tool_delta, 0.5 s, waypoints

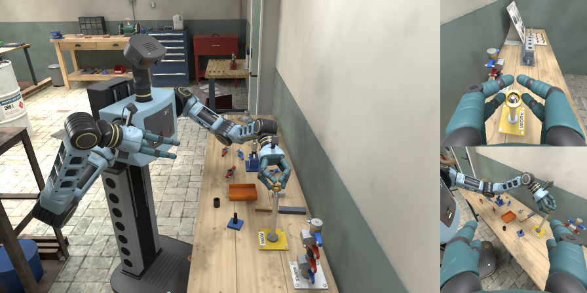R -179 390 765, 63 47 61, 73 -8 -68, 112, tips 19 -66 131, 19 66 131, -19 66 131, -19 -66 131. L 174 552 799, 8 47 -88, -100 0 -9, 3, tips 19 12 128, 19 -7 126, -19 -21 131, -19 21 130. Base. Camera 800, -1 46 89, 100 1 0

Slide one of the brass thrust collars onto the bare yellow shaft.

R500500500 L382500567500500500499t500500500i500500500m500516495r500485495 B500500500
